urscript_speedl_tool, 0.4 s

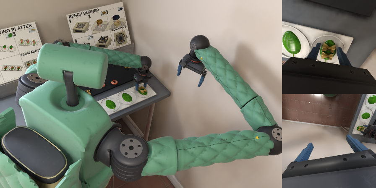R 342 950 1058, 0 100 0, -82 0 58, 110. L 137 1334 1367, 0 100 0, 83 0 56, 55. Base. Camera 1365, 7 71 70, 99 -10 0

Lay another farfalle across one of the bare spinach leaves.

speedl(in_tool([0.000, 0.000, 0.000, 0.00, 0.00, 0.00]), a=5) # right
rq_move(0) # right
speedl(in_tool([0.001, 0.000, -0.016, 0.00, 0.00, 0.00]), a=5) # left
rq_move(127) # left
set_base([0.000, 0.000, 0.000])
